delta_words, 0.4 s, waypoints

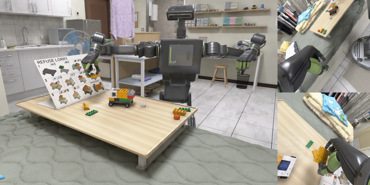R -256 238 1098, 3 100 1, -43 2 -90, 37, tips 16 12 111, 16 81 110, 6 45 63, -10 43 56, -22 42 51. L 625 242 1204, 1 100 1, 84 -1 54, 8, tips 15 -31 125, 15 -63 125, 6 -44 75, -10 -40 66, -22 -39 59. Base. Camera 529, 0 29 96, 100 0 0

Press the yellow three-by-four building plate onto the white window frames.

R right 85 down 32 away 18 ccw 9 tipright 1 close 15t501521495i503481494m500500500r500500500l500500500 L right 0 close 1t500500500i500501500m500500500r500500500l500500499
